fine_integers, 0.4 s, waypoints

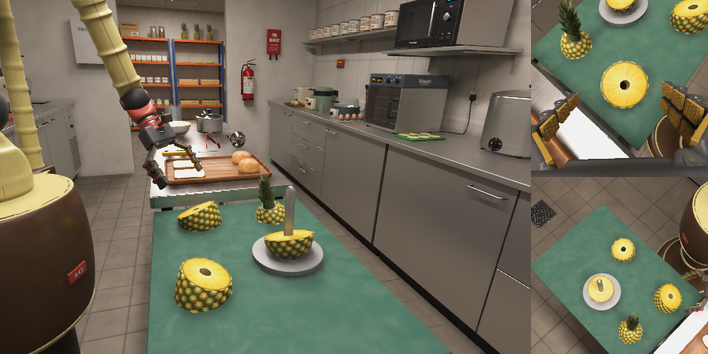R 368 286 980, 57 -21 -79, -43 -90 -7, 132. Camera 694 -578 1299, -9 94 -33, 99 10 2
36798,28563,98032,28245,-6782,9838,13170

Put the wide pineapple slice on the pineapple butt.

37280,28667,94143,27782,-8383,10096,13169
